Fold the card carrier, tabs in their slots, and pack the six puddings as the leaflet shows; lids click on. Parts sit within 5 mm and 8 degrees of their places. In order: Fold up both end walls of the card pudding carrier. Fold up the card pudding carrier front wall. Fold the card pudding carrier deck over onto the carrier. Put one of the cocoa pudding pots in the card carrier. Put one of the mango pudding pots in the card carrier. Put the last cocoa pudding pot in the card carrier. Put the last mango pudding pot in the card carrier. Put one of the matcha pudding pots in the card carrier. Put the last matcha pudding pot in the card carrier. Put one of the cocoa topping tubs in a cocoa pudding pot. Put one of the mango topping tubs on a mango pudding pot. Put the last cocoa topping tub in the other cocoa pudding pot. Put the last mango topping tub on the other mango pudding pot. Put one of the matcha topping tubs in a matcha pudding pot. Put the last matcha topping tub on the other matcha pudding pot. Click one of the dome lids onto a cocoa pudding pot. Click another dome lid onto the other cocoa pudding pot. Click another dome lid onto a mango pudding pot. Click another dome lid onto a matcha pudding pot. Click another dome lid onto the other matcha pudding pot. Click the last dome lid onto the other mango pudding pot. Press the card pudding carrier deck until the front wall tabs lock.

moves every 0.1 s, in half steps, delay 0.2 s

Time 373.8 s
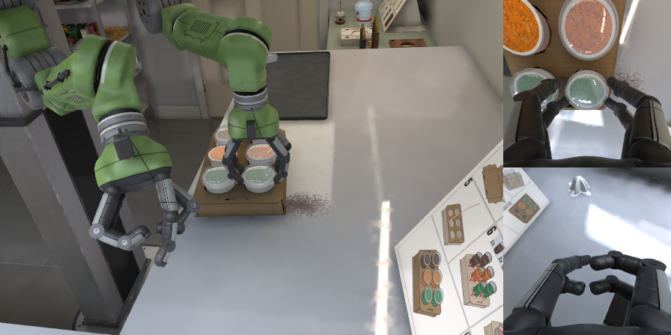C534 R462591340524571434406500466000t500500647i518511608m482511608r482489608e396567436 L492619418500600500600500492058t519537647i518463647m482463647r482537647e448551482

Li500497500
Li500499500m500499500
hold
hold
L498480504
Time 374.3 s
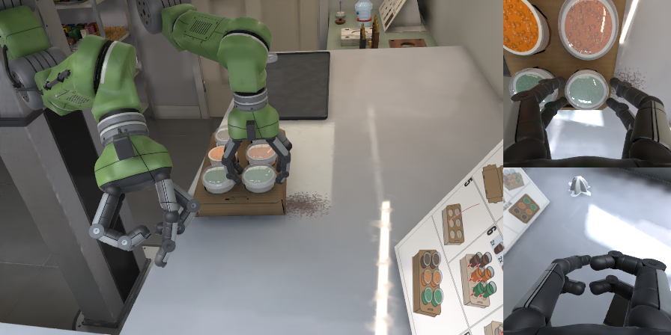C534 R462591340524571434406500466000t500500647i518511608m482511608r482489608e396567436 L492619418500600500600500491065t518541647i518460647m482460647r482540647e448551482

L498462505
L499450522500492500500
L500454544500480500500t500502500i500497500m500497500r500503500
L503470576500464500500
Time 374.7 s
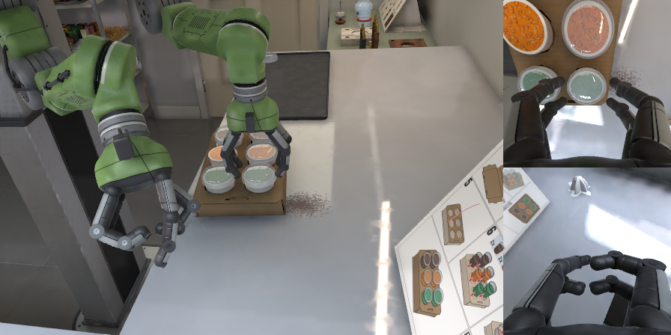C534 R462592339524571434406500466000t500500647i518511608m482511608r482489608e396567436 L492614418501600500600499492065t518541647i518460647m482460647r482540647e448551482

L504488605502452501500i500498500m500498500
L505500619501446503500
L506500622501444503500
L506502622502444501500
